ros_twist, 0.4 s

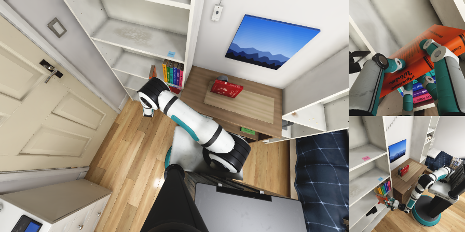R 541 461 105, 99 11 -10, 11 -99 0, 25, tips 0 -18 145, 49 -19 154, 11 19 146, -10 19 146, -49 -19 154. Base. Camera -3 199 904, 36 5 -93, 16 -99 0

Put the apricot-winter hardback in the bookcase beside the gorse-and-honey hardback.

twist: {linear: {x: 0.040, y: -0.010, z: -0.012}, angular: {x: 0.00, y: -0.02, z: -0.09}}
gripper: {position: 0.009}
thumb: {thumb_x: 0.000, thumb_y: 0.000, thumb_z: 0.000}
index: {index_x: 0.000, index_y: 0.000, index_z: 0.000}
middle: {middle_x: 0.000, middle_y: 0.000, middle_z: 0.000}
ring: {ring_x: 0.000, ring_y: 0.000, ring_z: 0.000}
little: {little_x: 0.000, little_y: 0.000, little_z: 0.000}
cmd_vel: {linear: {x: 0.000, y: 0.000}, angular: {z: 0.000}}
